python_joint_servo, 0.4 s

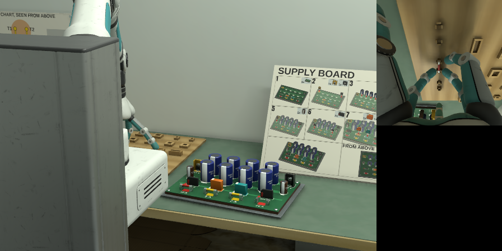R joints -23 55 74 -1 51 78, 660 258 43, 0 -1 -100, 58 -81 1, 154, tips 0 -123 124, 29 -10 146, 9 12 147, -69 95 129, -13 -5 147. Torso joints 702. Base. Camera -782 -509 607, 89 34 -30, 35 -94 -1
arm.servo_j([-0.408, 0.961, 1.286, -0.009, 0.894, 1.364])
arm.gripper.move(0.154)
arm.move_thumb(0.000, -0.123, 0.124)
arm.move_index(0.029, -0.010, 0.146)
arm.move_middle(0.009, 0.012, 0.147)
arm.move_ring(-0.069, 0.095, 0.129)
arm.move_little(-0.013, -0.005, 0.147)
torso.move(0.702)
base.move(0.000, 0.000, 0.000)

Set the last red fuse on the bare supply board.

arm.servo_j([-0.404, 0.977, 1.289, 0.000, 0.873, 1.354])
arm.gripper.move(0.155)
arm.move_thumb(0.000, -0.125, 0.122)
arm.move_ring(-0.069, 0.094, 0.130)
arm.move_little(-0.014, -0.005, 0.147)
